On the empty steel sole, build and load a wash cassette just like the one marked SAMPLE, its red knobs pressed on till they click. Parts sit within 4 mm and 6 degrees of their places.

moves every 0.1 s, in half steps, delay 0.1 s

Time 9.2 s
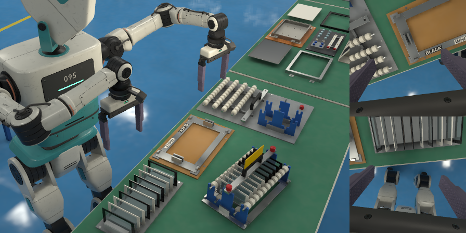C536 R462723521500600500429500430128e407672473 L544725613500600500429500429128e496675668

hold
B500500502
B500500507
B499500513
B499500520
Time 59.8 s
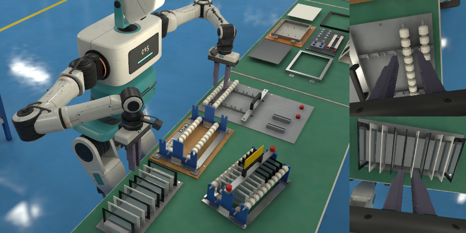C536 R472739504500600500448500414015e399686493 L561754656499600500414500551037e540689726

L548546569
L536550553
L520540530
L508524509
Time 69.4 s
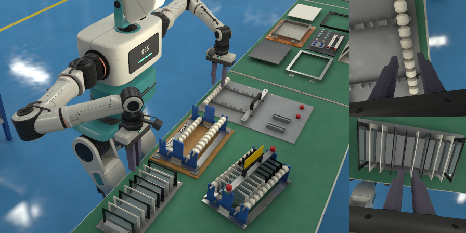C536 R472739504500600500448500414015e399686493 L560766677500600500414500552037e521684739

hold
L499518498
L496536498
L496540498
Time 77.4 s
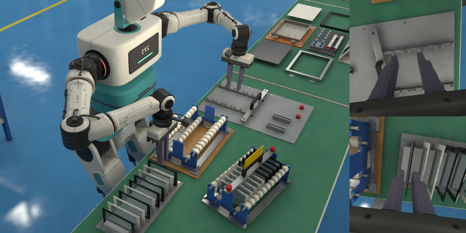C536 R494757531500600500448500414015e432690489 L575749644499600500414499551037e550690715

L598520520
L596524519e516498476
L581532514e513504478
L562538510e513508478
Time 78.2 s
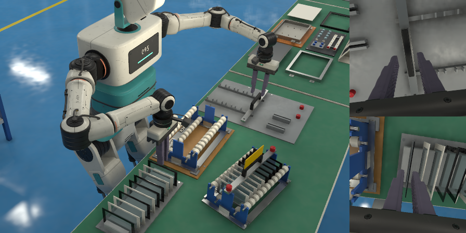C536 R495757531500600500448500414015e432690489 L603760650500600500414500551037e554693708

hold
hold
R501516497
R500534493
R500540496
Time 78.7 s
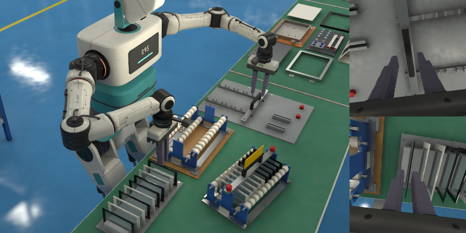C536 R495758531500600500448500414015e432691489 L603760650500600500414500551037e554693708

R499536498
R500526500
R500514500
R500506500
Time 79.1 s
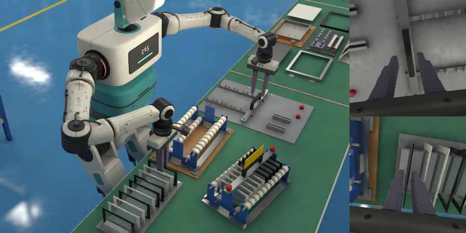C536 R495766530500600500448500414015e432694489 L603760650500600500414500551037e554693708

R500502500
hold
R500500500500500500485
hold
hold
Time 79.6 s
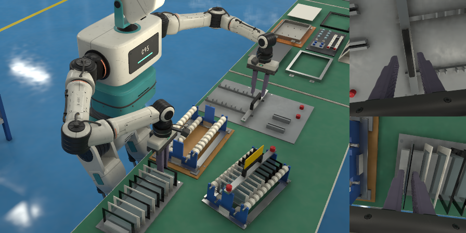C536 R494767530500600500448500414015e432695489 L603760650500600500414500551037e554693708

hold
hold
hold
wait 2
R500470500
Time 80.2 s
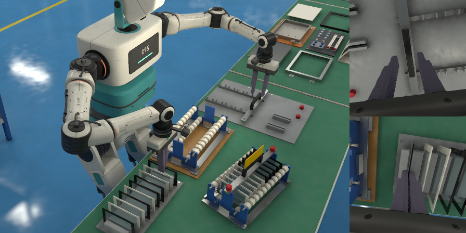C536 R494767530500600500448500414001e432695489 L603760650500600500414500551037e554693708

R500438500
R501414502
R503400505
R509396515
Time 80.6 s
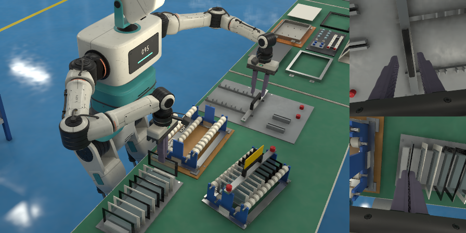C536 R495749531501600500448500414001e432688489 L603760650500600500414500551037e554693708

R518402529
R530418550e568452515
R541436569
R548460581
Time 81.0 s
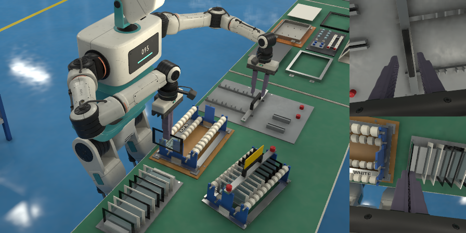C536 R501730541500600500448500414001e446678492 L603760650500600500414500551037e554693708

R554484589
R556496593
R556500593
R556500593
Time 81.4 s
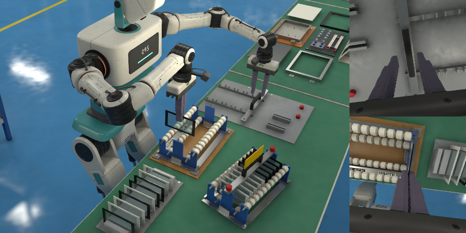C536 R513728561500600499448499414001e468675503 L603760650500600500414500551037e554693708

R556500593e579484569
R556500593e573486575
R556500593e566490579
R556504593e558492582
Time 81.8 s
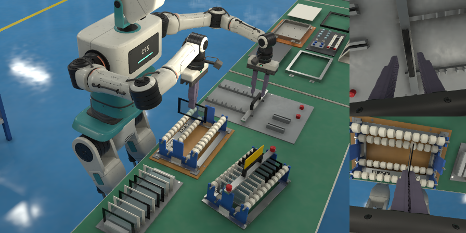C536 R524728579499600499448499414001e482673515 L603760650500600500414500551037e554693708

R556506593
R555514591
R553526585
R540540562
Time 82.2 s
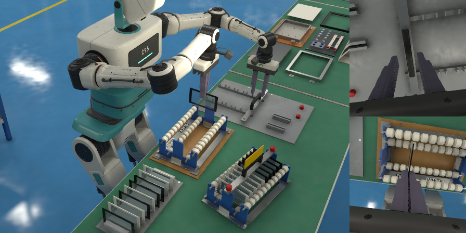C536 R537732602499600499448499414001e496673540 L603760650500600500414500551037e554694708

R525548538
R513540518
R505526504
R502512499
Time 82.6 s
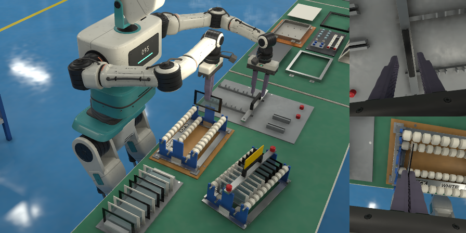C536 R540740607500600500448500414001e499677545 L603760650500600500414500551037e554694708

hold
hold
R499518498
R501538497
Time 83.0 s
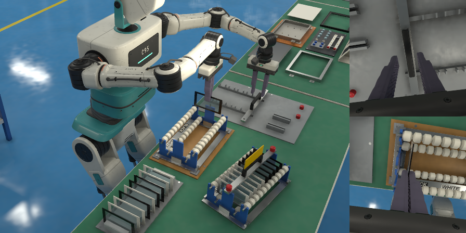C536 R540742607500600500448500414001e499678545 L603760650500600500414500551037e554694708

R502552499
R500556500
R498552501
R500542500
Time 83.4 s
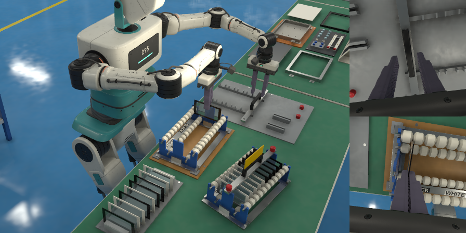C536 R541754607500600500448500414001e499684544 L603760650500600500414500551037e554694708

R500528500
R500518500
hold
R500502500
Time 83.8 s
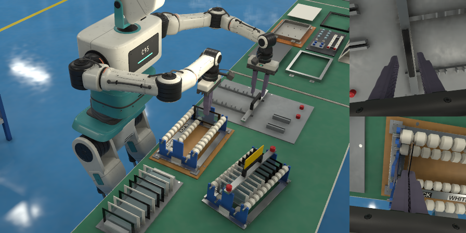C536 R540758607500600500448500414001e499686544 L603760650500600500414500551037e554694708

hold
hold
R500500500500500500514
hold
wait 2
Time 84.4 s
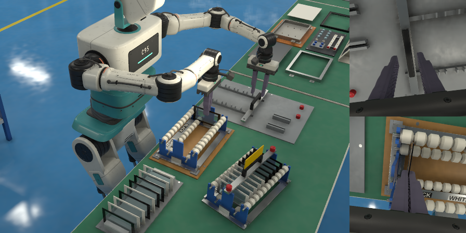C536 R541758607500600500448500414004e499686544 L603760650500600500414500551037e554694708

hold
hold
hold
hold
R500474500
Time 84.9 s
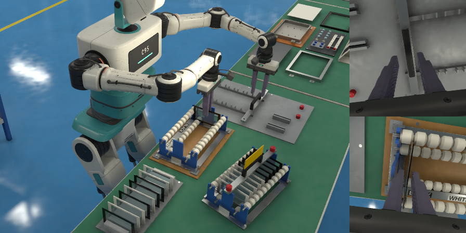C536 R540758607500600500448500414015e499686544 L603760650500600500414500551037e554694708

R499448498
R495438491
R487440478
R474456453
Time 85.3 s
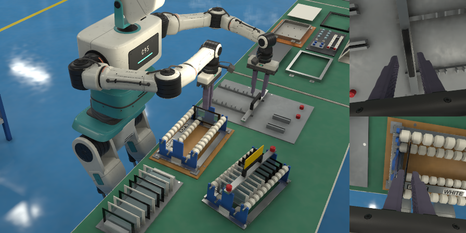C536 R540747606500600500448500414015e499681543 L603760650500600500414500551037e554694708

R459474431
R451490418
R447498413
R446500411
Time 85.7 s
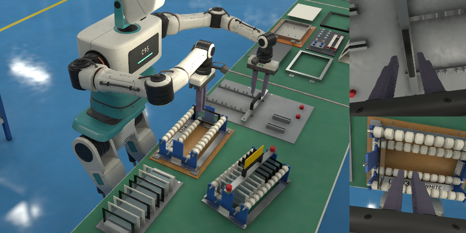C536 R530742590501600500448501414015e492678529 L603760650500600500414500551037e554694708

R446500411
R446502411
R447502413
R447500413
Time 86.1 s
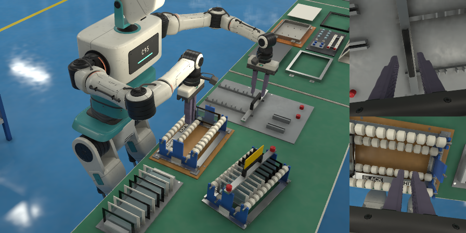C536 R517742568501600500448501414015e474679506 L603760650500600500414500551037e554694708

R446502411
R446504411
R447504413
R447510413499500503500e405508462
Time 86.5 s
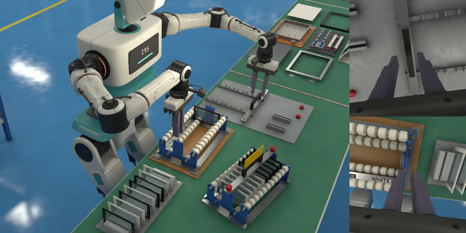C536 R506743548501600500448501414015e453682494 L603760650500600500414500551037e554694708

R448520414e402510468
R449528416e402512477
R452536419
R464542436
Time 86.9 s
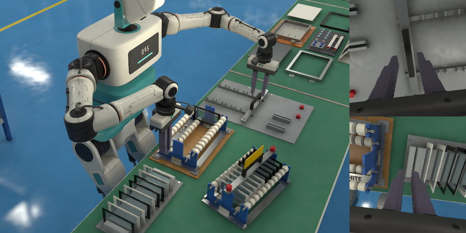C536 R496748532500600501448501414015e436684489 L603761650500600500414500551037e554693708

R475546454
R486536476
R496522493
R500510500
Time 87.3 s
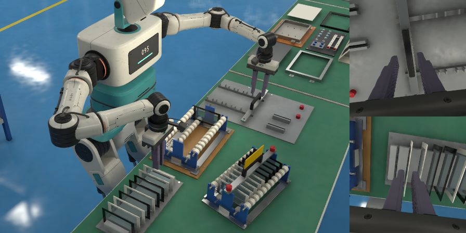C536 R491756524500600500449500414015e424688489 L603760650500600500414500551037e554694708

hold
R500500500
hold
R500502500
R500516500
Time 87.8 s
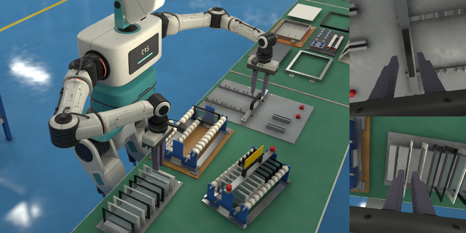C536 R491757524500600500448500414015e424688489 L603760650500600500414500551037e554694708

R500534500
R500540500
R500536500
R498526501
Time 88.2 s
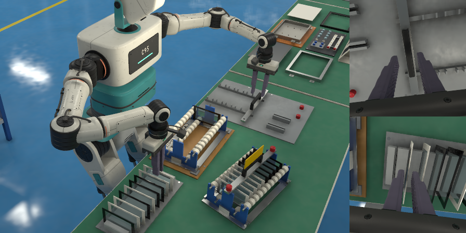C536 R491764524500600500448500414015e425690489 L603760650500600500414500551037e554694708

R498516501
R500508500
hold
hold
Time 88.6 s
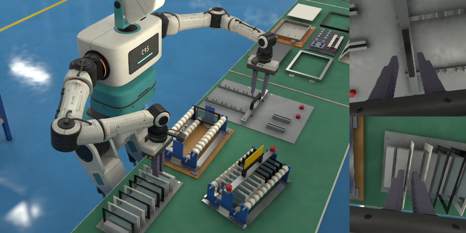C536 R491767524500600500448500414015e425692489 L603760650500600500414500551037e554694708

R500498500500500500485
hold
hold
hold
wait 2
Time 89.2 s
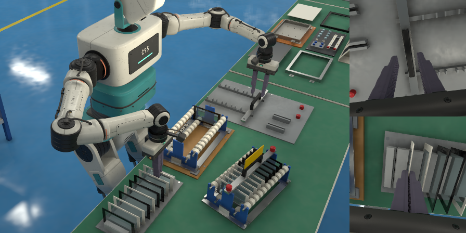C536 R490767524500600500448500414001e425692489 L603760650500600500414500551037e554694708

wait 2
R500472500
R500440500
R501414502
R504400507e507458500
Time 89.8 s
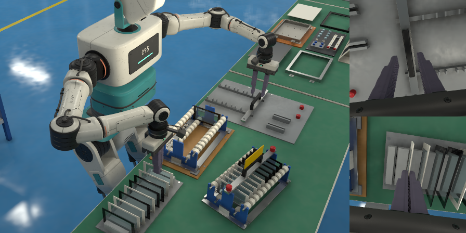C536 R490758524500600500448500414001e424688489 L603760650500600500414500551037e554694708

R512398521
R522404536
R533420555
R543438572
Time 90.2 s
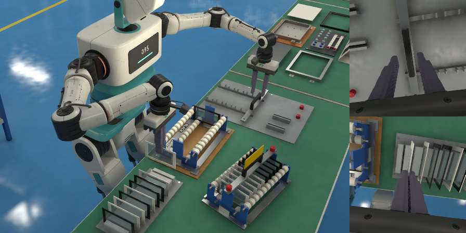C536 R494736530500600500448500414001e434679490 L603760650500600500414500551037e554693708

R551460584
R554480589e600472533
R556492593e597474542
R556498593e594482548
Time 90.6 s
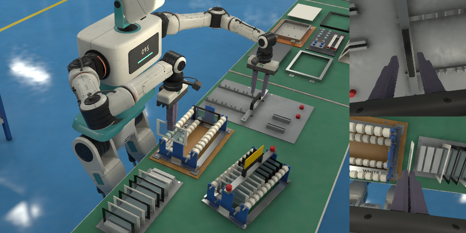C536 R505728548499600500448499414001e457673497 L603760650500600500414500551037e554693708

R556502593e588486552
R556506593
R555516591
R552528586
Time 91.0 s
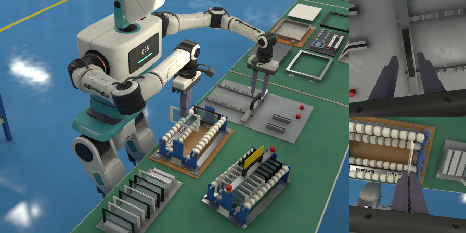C536 R517729569499600499448499414001e476670511 L603760650500600500414500551037e554693708

R540540562
R525548538
R511540519
R503524505
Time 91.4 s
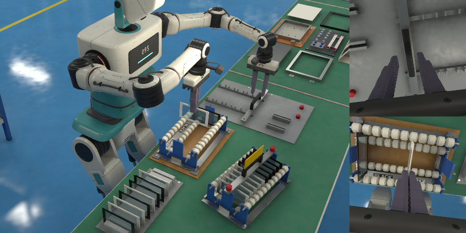C536 R525738581499600499448499414001e485675519 L603760650500600500414500551037e554693708

R500510500
R501504497
hold
hold
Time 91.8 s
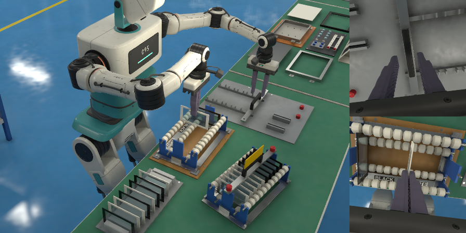C536 R525740581500600500448500414001e485675518 L603760650500600500414500551037e554693708

R500518500
R500536500
R500552500
R498558501
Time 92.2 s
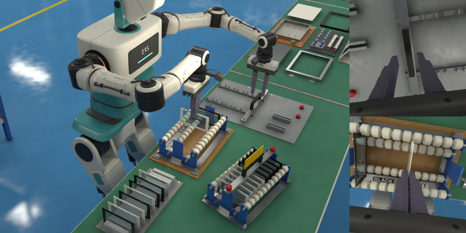C536 R525746581500600500448500414001e485679518 L603760650500600500414500551037e554693708

R498552501
R500540500
R500528500
R502518499
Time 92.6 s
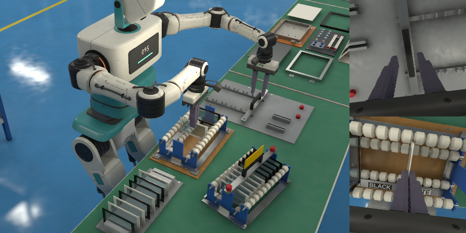C536 R525756581500600500448500414001e485684518 L603760650500600500414500551037e554693708

R500508500
R500502500
hold
hold
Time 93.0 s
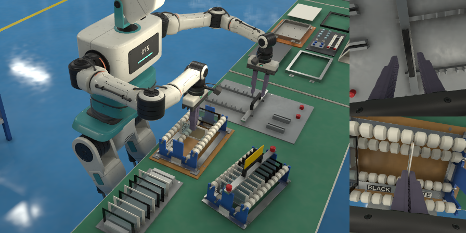C536 R525758581500600500448500414001e485685518 L603760650500600500414500551037e554693708

R500500500500500500514
hold
hold
hold
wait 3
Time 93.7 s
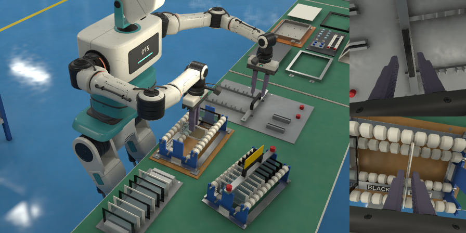C536 R525758581500600500448500414015e485685518 L603760650500600500414500551037e554693708

hold
R500474500
R499448498
R494438490
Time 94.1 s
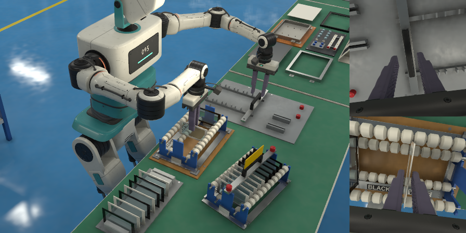C536 R525754581500600500448500414015e485682518 L603760650500600500414500551037e554693708

R487442478
R472456454
R459474431e440480443
R452488419e426490435
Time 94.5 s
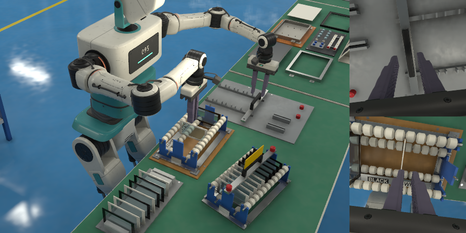C536 R520743574500600500449500414015e476677509 L603760650500600500414500551037e554694708

R448496414
R447500413
R447502413
R447506413
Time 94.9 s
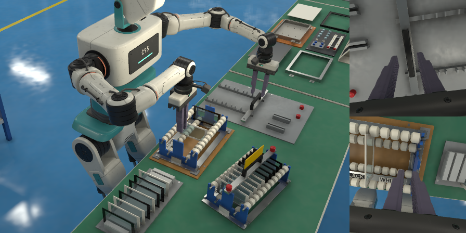C536 R511742557500600500448501414015e462677499 L603760650500600500414500551037e554694708

R447512413
R447516413
R448520414e401510478
R449526416
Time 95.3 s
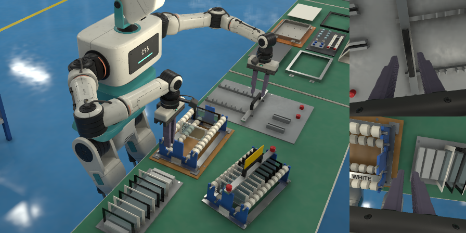C536 R497745535500600501449501414015e435682489 L603760650500600500414500551037e554694708

R452530419
R460540433
R473544451
R486534473 L500500500
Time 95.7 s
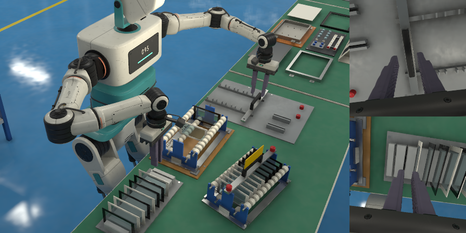C536 R488753519500600501449501414015e418686489 L603760650500600500414500551037e554693708

R495520491
R500510500
hold
hold
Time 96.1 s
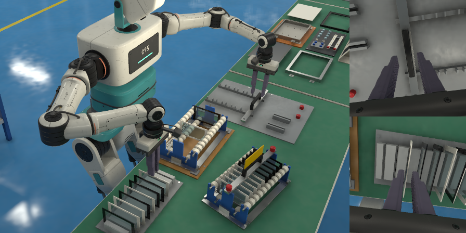C536 R487757517500600500449500414015e417687489 L603760650500600500414500551037e554693708

hold
R500516500
R500534500
R500540500
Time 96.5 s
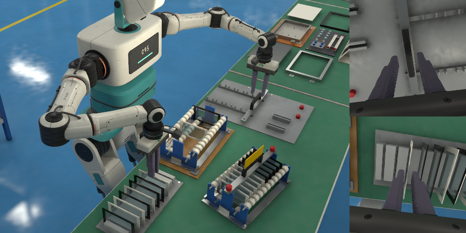C536 R487759517500600500449500414015e417687489 L603760650500600500414500551037e554693708

R500536500
R498526501
R500516500
hold
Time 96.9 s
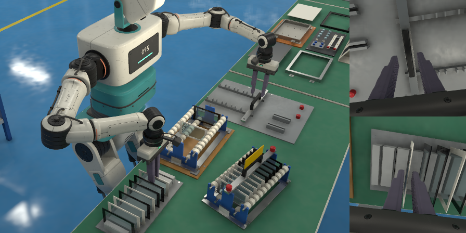C536 R487767517500600500448500414015e418690489 L603760650500600500414500551037e554693708

hold
R500500500500500500485
hold
hold
hold
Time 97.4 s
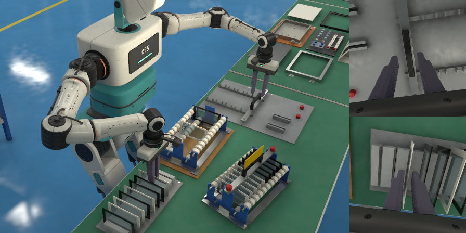C536 R487767517500600500448500414001e418690489 L603760650500600500414500551037e554693708

hold
hold
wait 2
R500470500
R500438500
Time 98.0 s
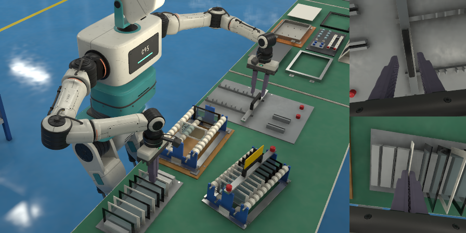C536 R487764517500600500448500414001e418689489 L603760650500600500414500551037e554693708

R502412503
R505400509e507464500 Le498500501
R513398522e525460499
R523404538500500500500e548460502
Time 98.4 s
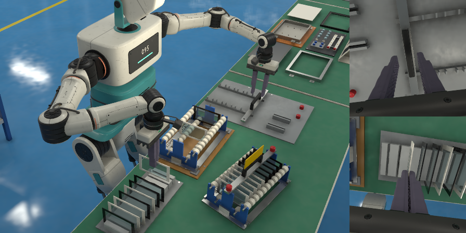C536 R488743520500600500448500414001e420682489 L603760650500600500414500551037e554694708

R535422558
R545442575
R552462586
R555478591
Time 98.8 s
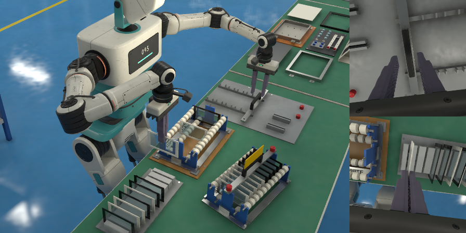C536 R497730535500600500448500414001e438675491 L603760650500600500414500551037e554694708

R556488593e601474532
R556496593e597472542
R556502593
R556506593
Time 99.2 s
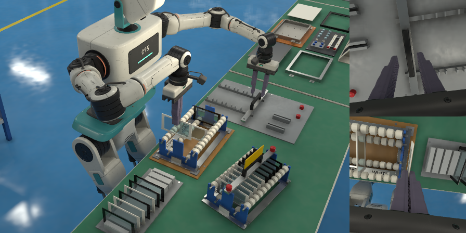C536 R510728556499600499448499414001e461669500 L603760650500600500414500551037e554694708

R556516593
R552526586
R539540565
R526550540
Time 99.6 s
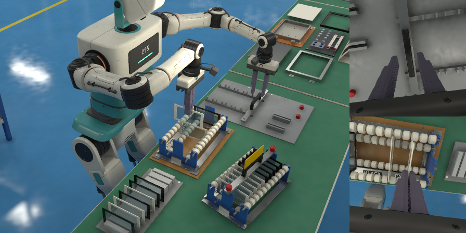C536 R520734574499600499448499414001e478670513 L603760650500600500414500551037e554694708

R513540518
R503524505
R500512500
hold
